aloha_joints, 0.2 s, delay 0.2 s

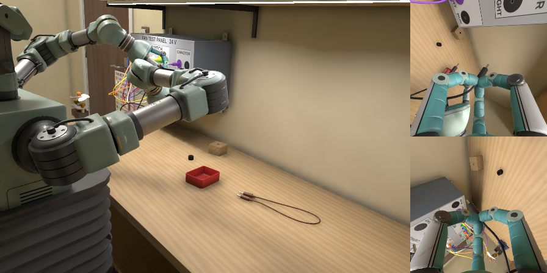R joints 107 18 -90 110 -151 91 101, 585 44 229, 75 26 -61, -63 57 -53, 0, tips 0 -6 131, 9 3 133, -9 3 133. L joints 117 39 -84 102 -116 72 48, 597 88 353, 67 -46 -58, 70 14 70, 1, tips 0 6 129, 10 -4 132, -9 -4 132. Torso joints 239. Base. Camera -263 -850 533, 72 62 -31, 66 -75 5
[2.034, 0.682, -1.472, 1.786, -2.017, 1.260, 0.833, 0.01, 0.000, 0.006, 0.129, 0.010, -0.004, 0.132, -0.009, -0.004, 0.132, 1.865, 0.316, -1.566, 1.916, -2.642, 1.582, 1.755, 0.00, 0.000, -0.006, 0.131, 0.009, 0.003, 0.133, -0.009, 0.003, 0.133, 0.239, 0.000, 0.000, 0.000]

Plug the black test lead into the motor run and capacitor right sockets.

[2.037, 0.669, -1.476, 1.781, -2.023, 1.264, 0.839, 0.00, 0.000, 0.001, 0.126, -0.004, 0.002, 0.121, 0.005, 0.003, 0.121, 1.861, 0.328, -1.563, 1.923, -2.642, 1.577, 1.755, 0.00, 0.000, 0.000, 0.126, -0.005, -0.003, 0.122, 0.006, -0.003, 0.121, 0.239, 0.001, 0.038, 0.082]
